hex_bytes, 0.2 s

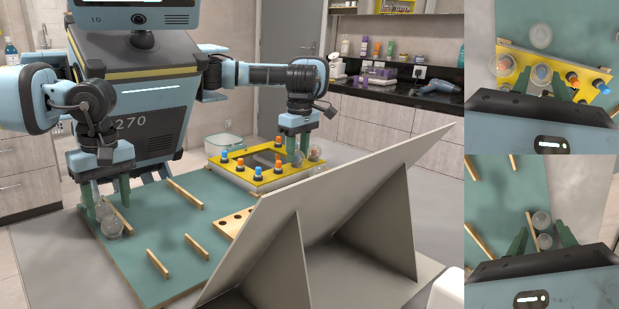R -240 339 588, 0 100 0, -77 0 -63, 57. L 177 347 873, 1 100 -1, -77 0 -63, 42. Base. Camera 420, 0 37 93, 100 0 0

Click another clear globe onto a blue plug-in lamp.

8008008008008008007C480080080D800800800B81800800800
